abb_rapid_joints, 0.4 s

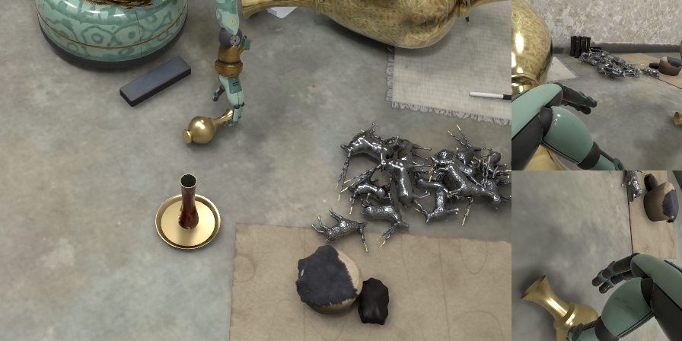R joints 101 -6 -19 88 -34 -11 75, 380 -297 91, -39 -3 -92, 67 -69 -26, 55, tips 13 5 104, 17 73 105, 3 73 105. L joints 95 -3 -9 116 -48 83 52, 333 58 150, -6 -78 -62, -99 11 -5, 81, tips 13 10 103, 18 -89 104, 3 -89 105. Torso joints 12. Camera 624 -1493 1631, -7 56 -83, 97 22 7
T_ROB_R: MoveAbsJ [100.9,-6.4,-19.4,87.7,-34.4,-11.0,75.1], vmax, fine, tool0;
T_ROB_R: g_MoveTo 55.3;
T_ROB_R: Set_thumb [12.8,5.2,104.3];
T_ROB_R: Set_index [17.3,72.8,105.3];
T_ROB_R: Set_middle [3.1,73.3,105.5];
T_ROB_L: MoveAbsJ [95.3,-2.6,-9.1,116.3,-48.2,83.2,52.1], vmax, fine, tool0;
T_ROB_L: g_MoveTo 80.6;
T_ROB_L: Set_thumb [12.7,10.3,103.3];
T_ROB_L: Set_index [17.8,-89.0,104.3];
T_ROB_L: Set_middle [3.4,-89.4,105.3];
Set_torso [12.1];

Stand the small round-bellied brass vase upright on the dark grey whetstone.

T_ROB_R: MoveAbsJ [90.8,-10.5,-15.4,65.3,-35.2,-35.8,68.2], vmax, fine, tool0;
T_ROB_R: g_MoveTo 55.4;
T_ROB_R: Set_thumb [12.9,5.3,104.3];
T_ROB_R: Set_index [17.3,73.0,105.3];
T_ROB_R: Set_middle [3.1,73.5,105.5];
